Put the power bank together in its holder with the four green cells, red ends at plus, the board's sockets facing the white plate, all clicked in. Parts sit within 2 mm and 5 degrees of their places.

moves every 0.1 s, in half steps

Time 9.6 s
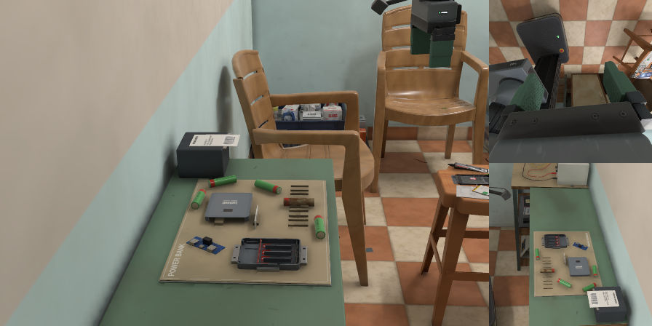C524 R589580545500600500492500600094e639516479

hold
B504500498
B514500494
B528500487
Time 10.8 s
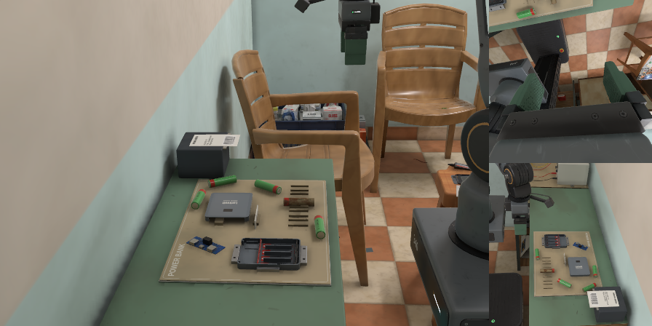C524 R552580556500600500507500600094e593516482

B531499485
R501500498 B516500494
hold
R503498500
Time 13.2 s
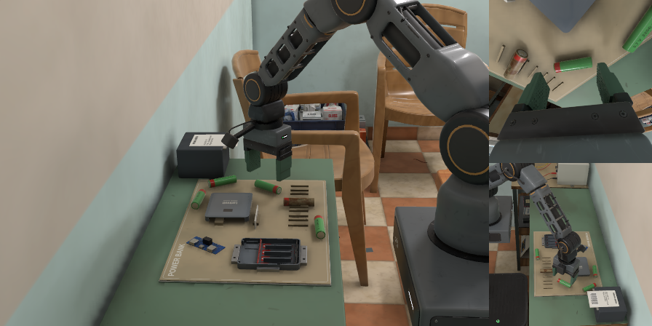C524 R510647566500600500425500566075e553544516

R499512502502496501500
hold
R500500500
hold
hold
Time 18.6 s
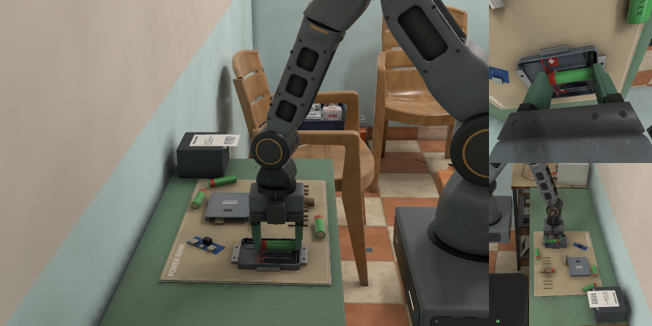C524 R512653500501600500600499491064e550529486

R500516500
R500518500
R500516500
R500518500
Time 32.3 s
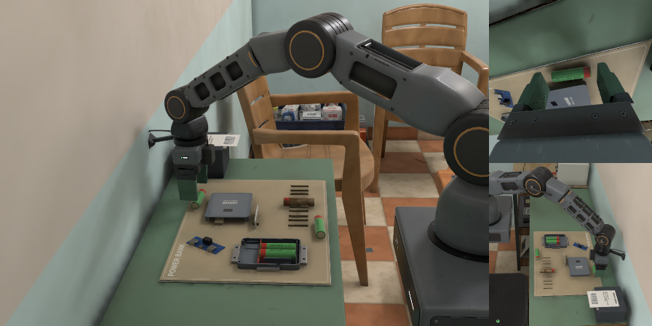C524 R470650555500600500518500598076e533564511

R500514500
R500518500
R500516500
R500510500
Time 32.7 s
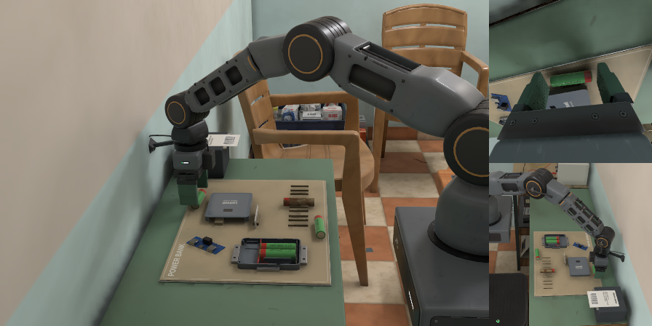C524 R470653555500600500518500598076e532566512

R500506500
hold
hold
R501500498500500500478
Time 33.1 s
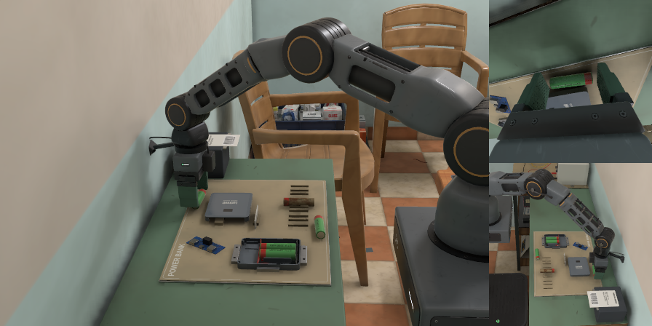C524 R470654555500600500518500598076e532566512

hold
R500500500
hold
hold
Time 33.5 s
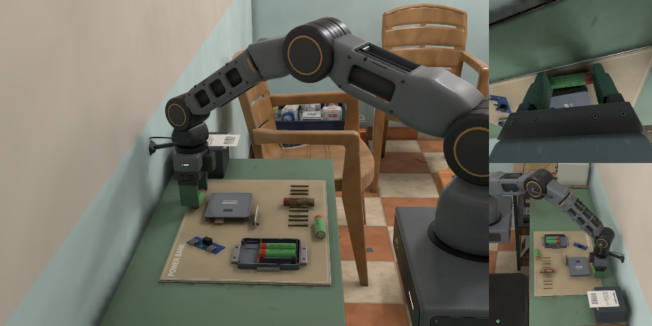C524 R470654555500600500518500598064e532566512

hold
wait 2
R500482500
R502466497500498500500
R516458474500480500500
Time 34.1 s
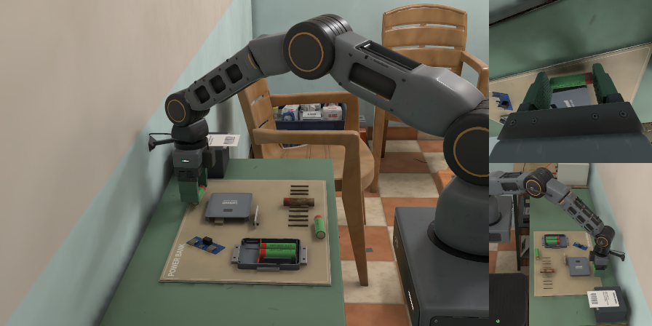C524 R470651555500600500517500598064e533564511

R531468446500460500500
R545478419500444500500
R555492404500436497500
R561498396500432497500
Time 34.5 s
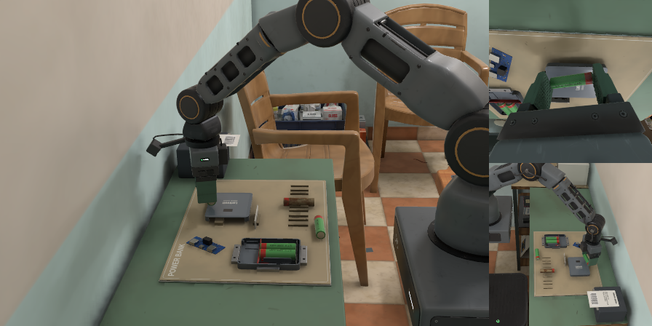C524 R479646540500600500481500598064e538548503

R562498394498432499500
R562498394498432499500
R561500399498432499500
R560500398500432500500
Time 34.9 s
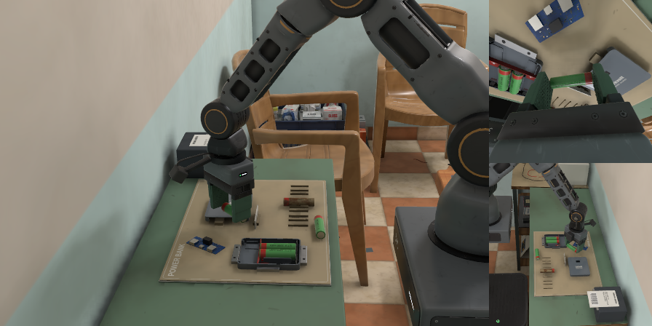C524 R492646518500600500436500577064e544535493

R561500396500432500500
R561498396498432499500
R560500401498432499500
R553508410498438499500
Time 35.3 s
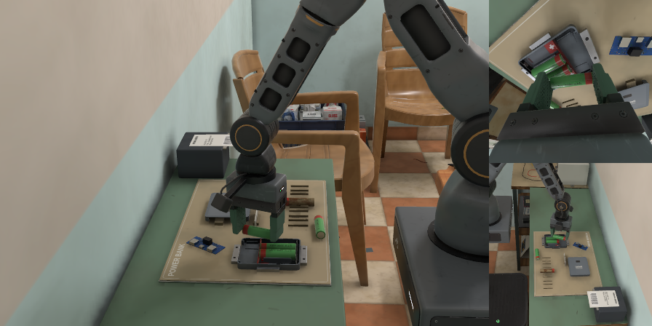C524 R505646497500600500407500537064e551527482

R542516427498450499500
R524520458498466499500
R510518482500482500500
R502512497500492500500
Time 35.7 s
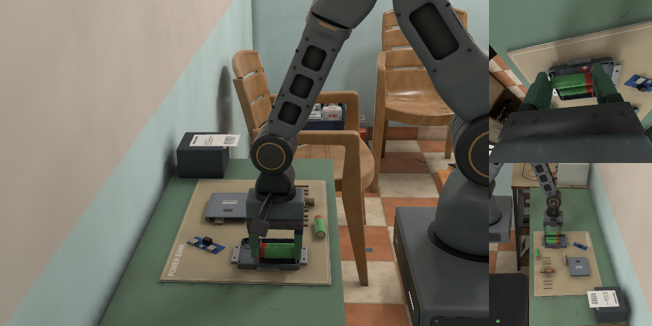C524 R511650487500600500401500511064e552526478

hold
hold
hold
R498502499
R498506499500502500500
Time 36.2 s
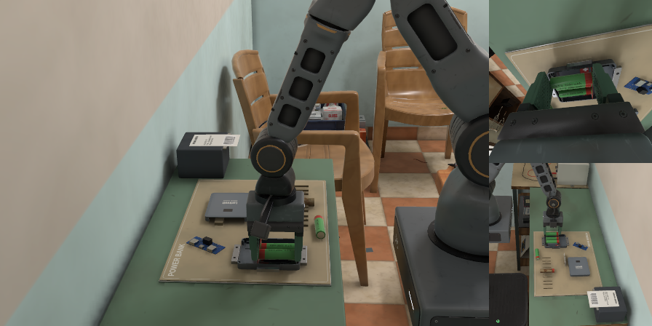C524 R511651487500600500400500510064e551527478

R498508499
R500508500
R500510500
R500512500
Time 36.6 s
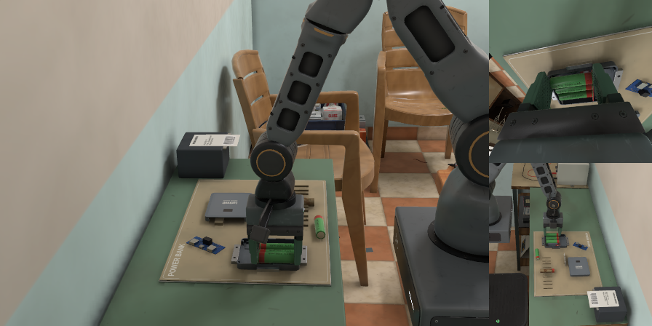C524 R511652486500600500401500510064e549528478

R500514500
R500516500
R500516500
R500516500499500502500
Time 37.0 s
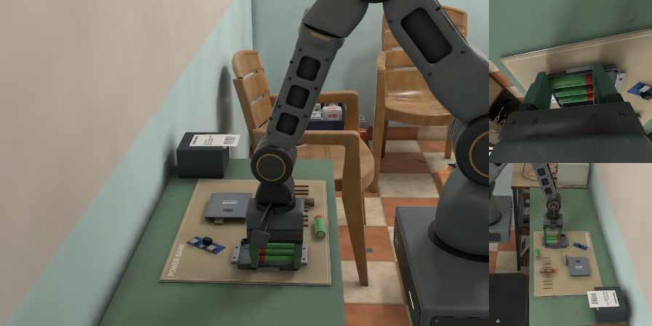C524 R511654487500600500401500510064e548529479

R500518500
R500516500
R500510500
R500504500
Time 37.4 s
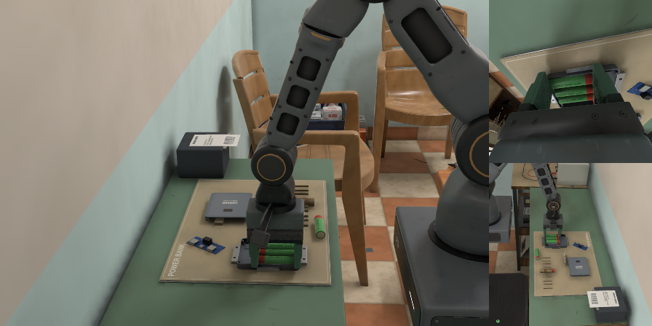C524 R511654487500600500401500510064e548529479

R500502500
hold
hold
R500502500500500500510
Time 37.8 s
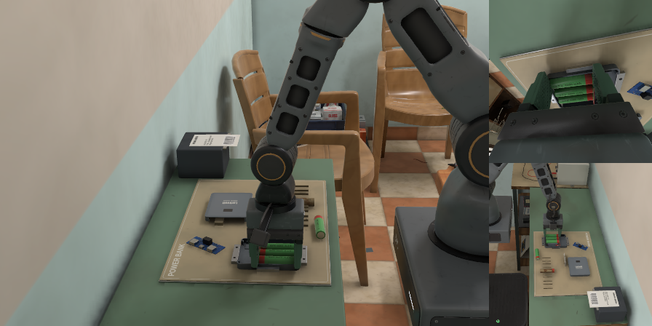C524 R511654487500600500401500510064e548529479

R500502500500500500509
hold
hold
hold
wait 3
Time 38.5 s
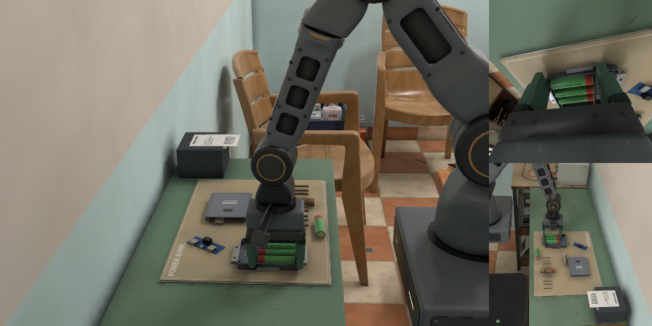C524 R511654487500600500401500510073e548529479

R500486500
R502474504500504500503
R515470518500526500500
R526474536500552500500
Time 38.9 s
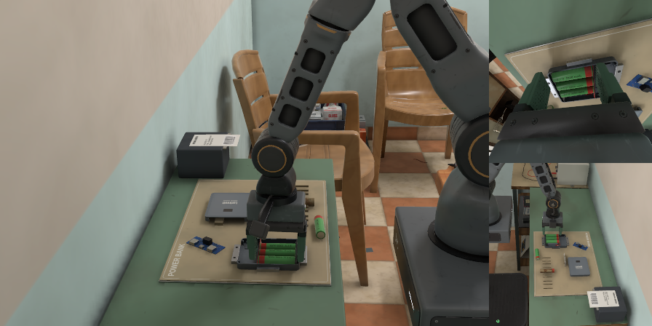C524 R512650488500600500402500518073e552526479

R541484553500574500500
R550494564500584500500
R554500570500588500500
R555500571501588498500
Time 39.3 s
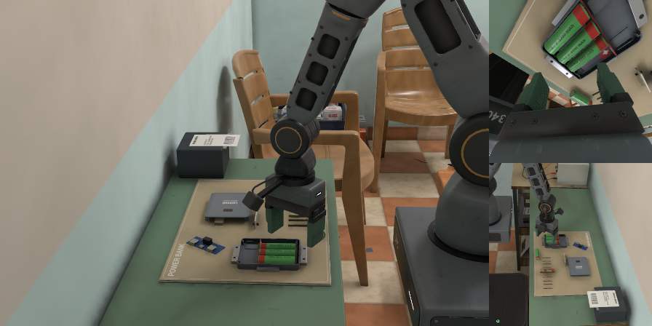C524 R521648501499600500427500569076e558524485

R555500571501588498500
R554502570501588498500
R548506561500578500500
R540510550500566500500
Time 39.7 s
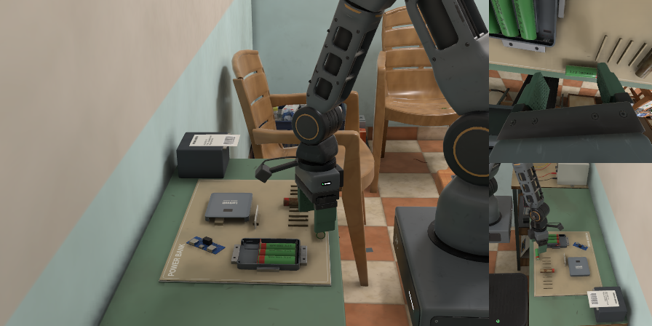C524 R532648515499600500481500598076e563523492

R524512532501544498500
R511512515501524498500
R502508504500510500500
hold
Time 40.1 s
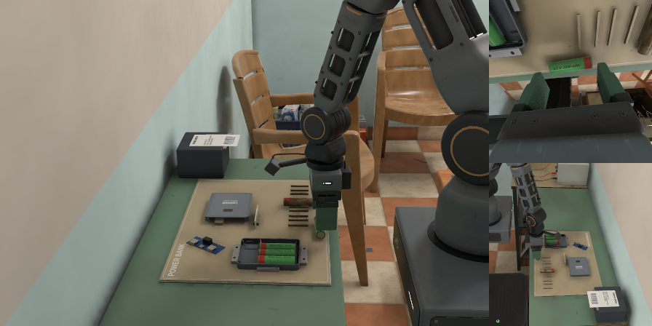C524 R536651519500600500503500600076e563524495

hold
hold
R499506502501500498500
R500512503
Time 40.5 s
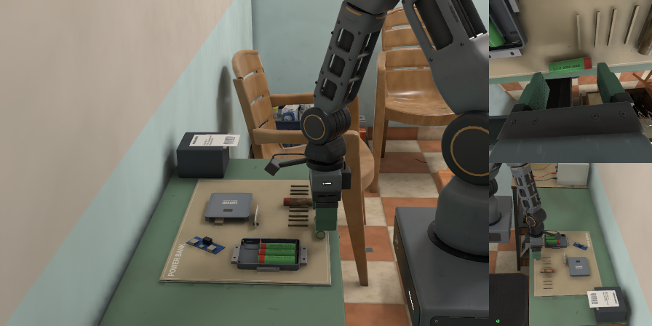C524 R536651519500600500503500600076e563525495

R499516502
R500516500
R500514500
R500508500
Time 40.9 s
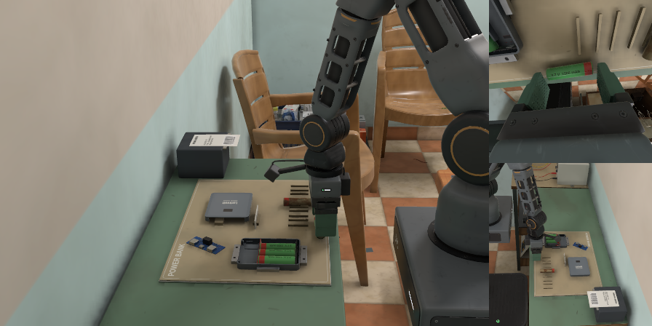C524 R536654520500600500504500600076e561527498

hold
hold
R500500500500500500478
hold
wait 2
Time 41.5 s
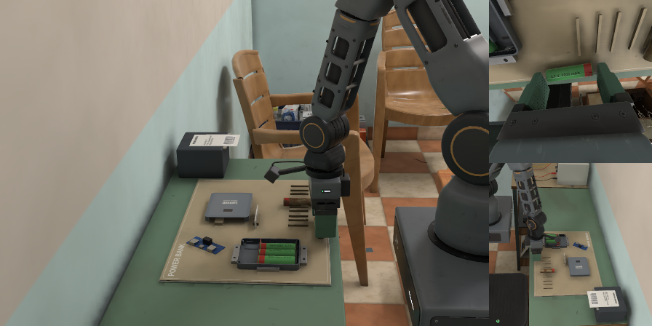C524 R536655520500600500504500600073e560527498

hold
hold
hold
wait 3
R500480500
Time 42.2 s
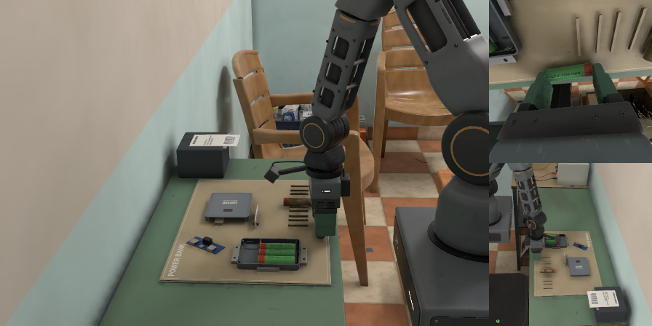C524 R536655520500600500504500600064e560527498

R498462499500496500500
R489458495500474500500
R478468489500448500500
R461480482500426500500
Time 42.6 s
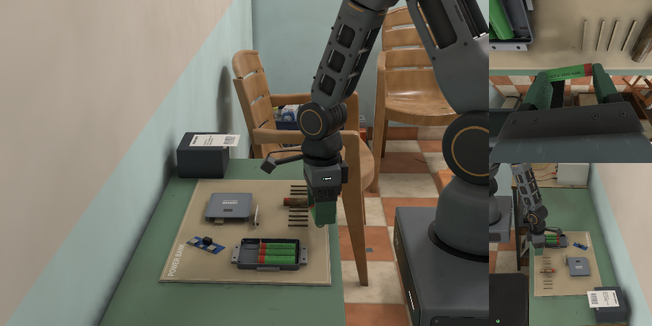C524 R533647519500600500485500599064e565523492

R452492474500416500500
R446498472500412500500
R445500471500410500500
R445500471499412502500
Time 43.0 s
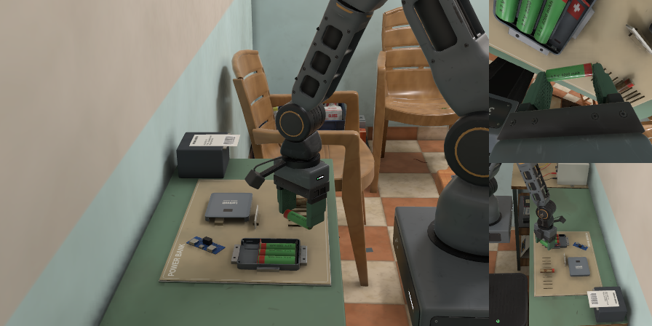C524 R524646514500600501435500576064e560524489

R446504472497414500500
R457514477500422500500
R470522484500434500500
R484520491499454502500
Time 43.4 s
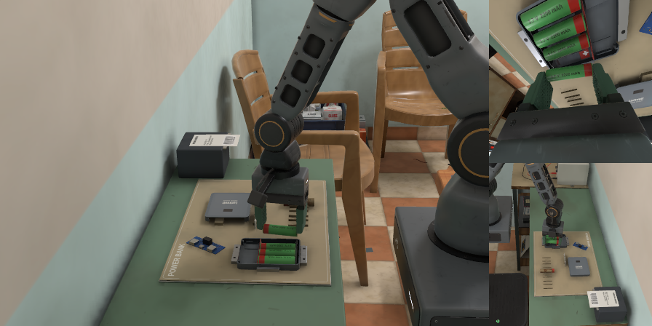C524 R514649508500600500402500521064e554527488

R494512498499474502500
R498506499
hold
R500500500
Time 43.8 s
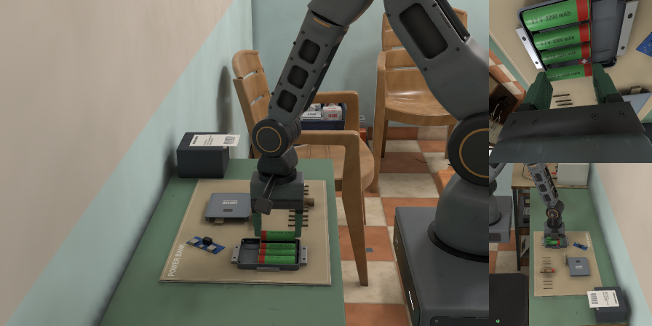C524 R513650507500600500400500510064e552528489

hold
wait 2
R500502500
R500506500
R500508500500498500500
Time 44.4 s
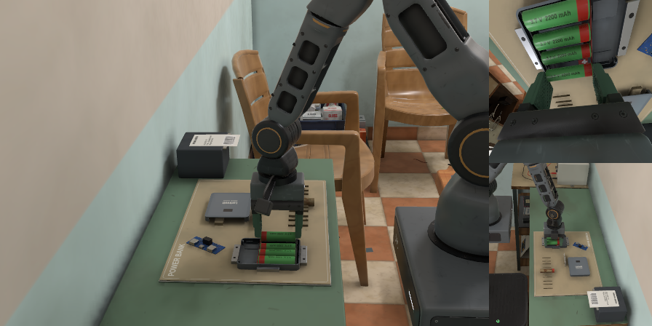C524 R513651507500600500401500510064e552528489

R500508500
R500510500
R500512500
R500514500
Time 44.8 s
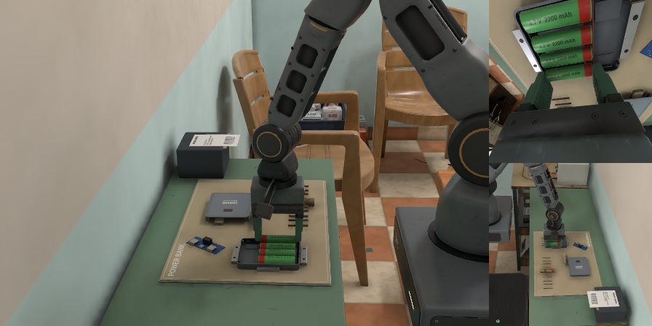C524 R513653507499600500400499509064e551529489

R500516500
R500516500
R500516500
hold
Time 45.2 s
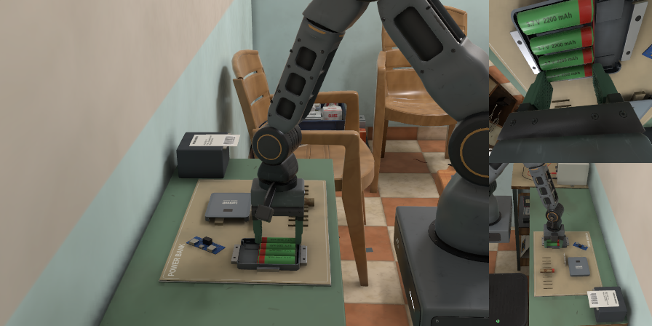C524 R513654507499600500400499509064e549530490

hold
R500510500
R498502499
hold
R500502500
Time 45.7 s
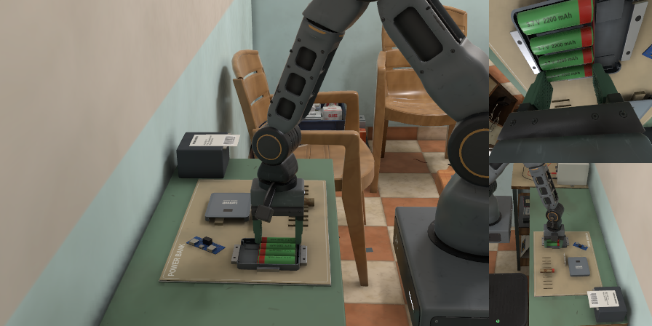C524 R513654507500600500400500509064e550530490

hold
hold
R498502499500500500510
R500502500500500500509
hold
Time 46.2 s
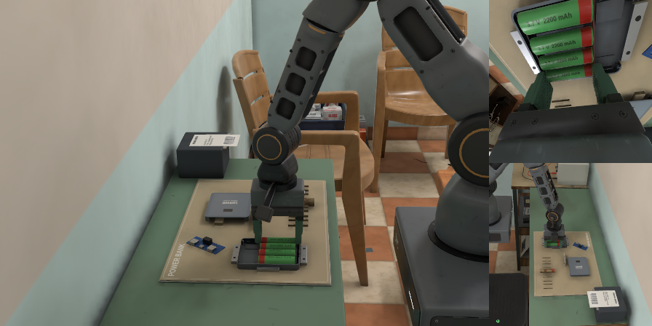C524 R513654507500600500400500509067e550530490

hold
hold
hold
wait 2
R500484500
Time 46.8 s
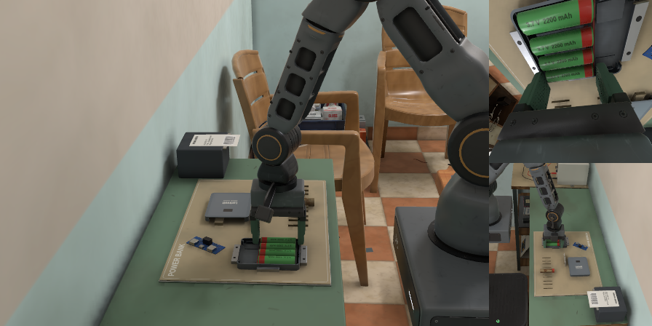C524 R513654507500600500400500509073e550530490

R496472499500502500460
R474468502500514500460
R449474503500526500460
R423484505500534500500
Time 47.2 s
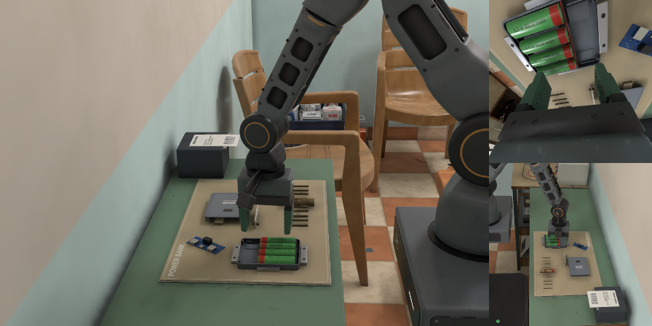C524 R506648508500600500402500522065e551529488

R410496503500538500460
R402500504500542500466
R403502505500542500500
R413506505500536500500
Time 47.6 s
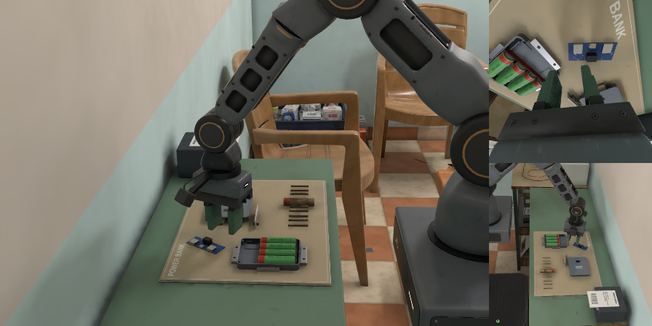C524 R486648508500600500413500549029e542536488

R429510504500530500500
R454512502500520500500
R480512501500512500500
hold
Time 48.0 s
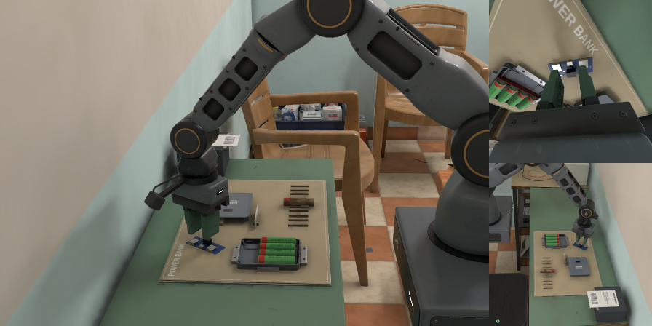C524 R478650508501600500420501560027e535542489

hold
R499500502500500503500
hold
R500500500
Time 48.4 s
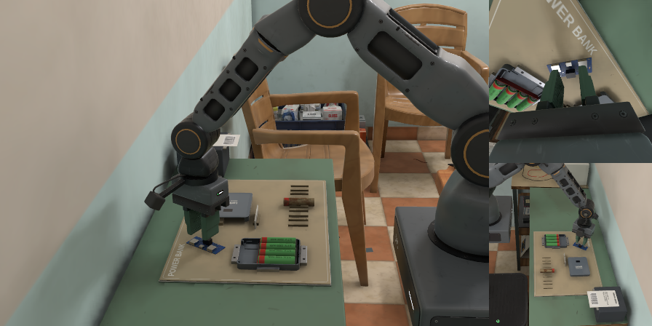C524 R477650508500600500420500561027e536542489

hold
hold
R500508500
R500518497
R500522497
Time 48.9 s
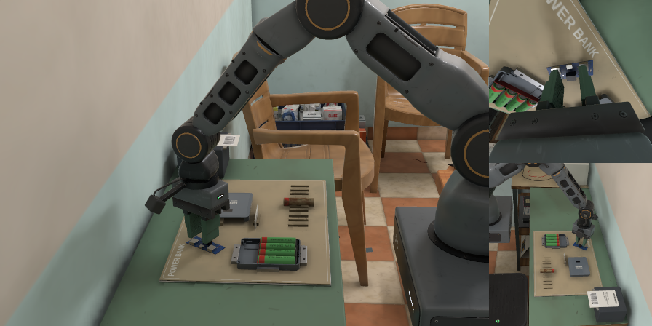C524 R477653508500600500420500561027e535543489

R500520500
R500516500
R500510500
hold
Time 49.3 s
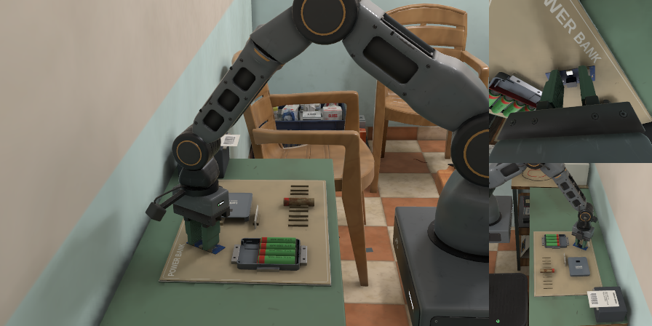C524 R477655508500600500420500561027e533545489

hold
R500500500500500500481
hold
hold
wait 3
